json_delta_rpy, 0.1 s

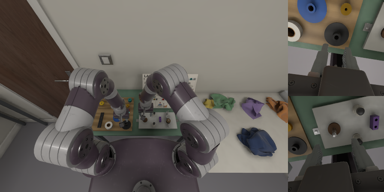R 351 -11 978, 0 -1 -100, -1 -100 1, 62. L 316 143 964, 0 0 -100, 0 -100 0, 32. Base. Head 0 55. Camera 14 1 1689, 57 0 -82, 0 -100 0

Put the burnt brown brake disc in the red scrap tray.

{"right": {"position": {"x": 0.4, "y": 0.6, "z": -0.4}}}
